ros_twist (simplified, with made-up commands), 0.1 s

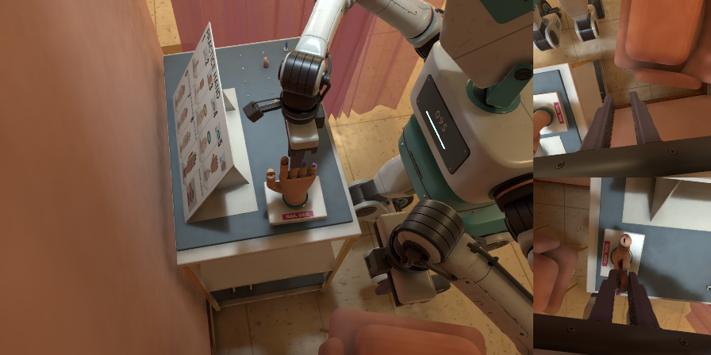R 459 -3 1009, 0 0 -100, -7 -100 0, 18. L 369 282 1020, -1 1 -100, 6 100 1, 25. Base. Camera 594 402 1742, -8 -45 -89, -98 20 -1

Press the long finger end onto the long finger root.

right_twist: {linear: {x: 0.002, y: -0.001, z: -0.048}, angular: {x: 0.00, y: 0.00, z: 0.00}}
right_gripper: {position: 0.008}
left_twist: {linear: {x: 0.000, y: 0.000, z: 0.000}, angular: {x: 0.00, y: 0.00, z: 0.00}}
left_gripper: {position: 0.025}
cmd_vel: {linear: {x: 0.000, y: 0.000}, angular: {z: 0.00}}
